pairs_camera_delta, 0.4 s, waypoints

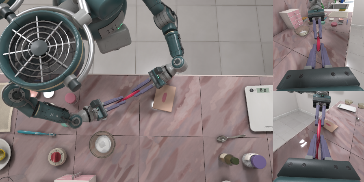R -67 42 938, 79 -32 53, 49 85 -21, 12. L -4 7 936, -80 52 29, -48 -85 21, 13. Camera 1012, -2 -23 -97

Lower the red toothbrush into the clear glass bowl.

R: position x=-1 y=+0 z=+0 rotation rx=+0.0 ry=+0.0 rz=-0.1 grip=+26 | L: position x=+1 y=+0 z=+0 rotation rx=+0.0 ry=+0.0 rz=-0.1 grip=-6
